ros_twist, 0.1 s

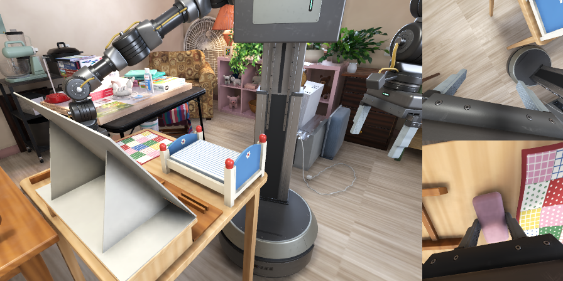R 461 -630 17, 0 0 -100, -97 24 0, 53. L 473 244 231, 8 -15 -99, -89 -45 0, 110. Base. Camera 1055 44 491, -84 -29 -46, -31 95 -3

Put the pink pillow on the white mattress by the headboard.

right_twist: {linear: {x: 0.007, y: 0.034, z: 0.097}, angular: {x: 0.00, y: 0.00, z: 0.00}}
right_gripper: {position: 0.047}
left_twist: {linear: {x: 0.000, y: 0.000, z: 0.000}, angular: {x: 0.00, y: 0.00, z: 0.00}}
left_gripper: {position: 0.110}
cmd_vel: {linear: {x: 0.000, y: 0.000}, angular: {z: 0.00}}
